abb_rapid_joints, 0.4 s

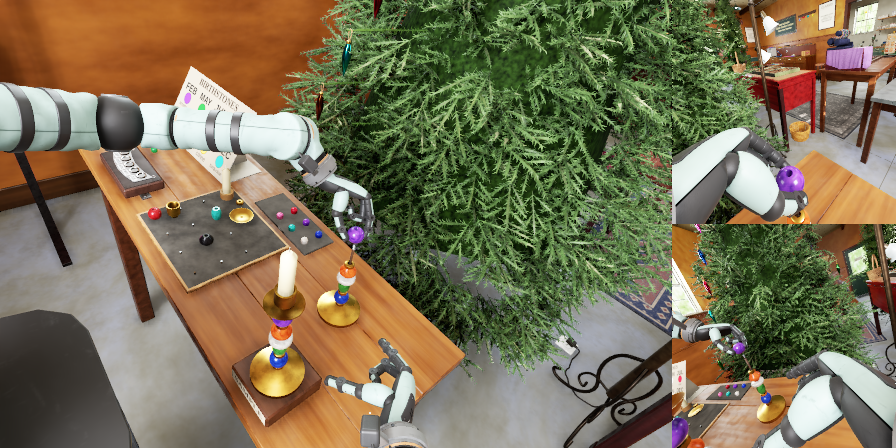R joints 4 40 -9 111 98 -49 44, 432 -175 184, 0 93 -37, 100 0 0, 61, tips 13 -11 103, 13 89 104, 5 36 63. L joints 62 32 -50 73 95 -54 46, 579 3 215, -21 -58 -79, -94 34 0, 15, tips 13 -20 104, 13 -56 106, 5 -38 53. Torso joints 360. Base. Camera 172 -323 662, 56 52 -64, 76 -63 15
T_ROB_R: MoveAbsJ [4.1,39.6,-8.8,111.1,97.7,-48.5,43.6], vmax, fine, tool0;
T_ROB_R: g_MoveTo 60.5;
T_ROB_R: Set_thumb [12.8,-10.6,103.2];
T_ROB_R: Set_index [13.0,88.8,103.9];
T_ROB_R: Set_middle [4.8,36.2,63.1];
T_ROB_L: MoveAbsJ [61.6,32.4,-49.7,73.1,95.0,-54.4,45.8], vmax, fine, tool0;
T_ROB_L: g_MoveTo 14.7;
T_ROB_L: Set_thumb [13.2,-19.6,104.0];
T_ROB_L: Set_index [13.3,-56.2,105.5];
T_ROB_L: Set_middle [5.4,-37.7,52.9];
Set_torso [359.9];
Set_base [0.0,0.0,0.0];

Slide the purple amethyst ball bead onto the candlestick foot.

T_ROB_R: g_MoveTo 60.4;
T_ROB_R: Set_thumb [12.6,-10.3,103.3];
T_ROB_R: Set_index [13.6,89.0,104.2];
T_ROB_R: Set_middle [4.8,36.2,62.9];
T_ROB_L: MoveAbsJ [61.1,31.7,-49.9,72.8,94.1,-53.6,45.6], vmax, fine, tool0;
T_ROB_L: g_MoveTo 0.0;
T_ROB_L: Set_thumb [13.2,-27.0,102.8];
T_ROB_L: Set_index [14.2,-48.2,103.5];
T_ROB_L: Set_middle [5.4,-37.2,53.2];
Set_base [0.1,-0.1,0.0];
